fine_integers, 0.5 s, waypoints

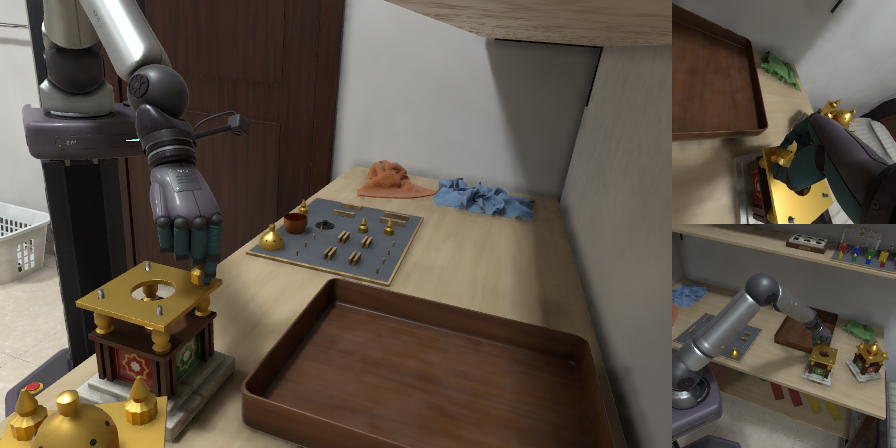R 706 59 174, 1 0 -100, 100 0 1, 13, tips 16 28 124, 16 67 125, 7 45 65, -10 42 57, -22 42 52. Camera 1263 -113 472, -77 52 -37, 53 84 8
70591,5935,17362,22221,22121,53,1311,1588,2775,12382,1550,6696,12509,655,4476,6481,-1010,4219,5715,-2234,4154,5164

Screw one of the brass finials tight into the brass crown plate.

70551,5886,17339,22126,22209,-55,137,280,3707,12399,2856,5763,12426,654,4475,6888,-1009,4196,5963,-2134,4054,5364
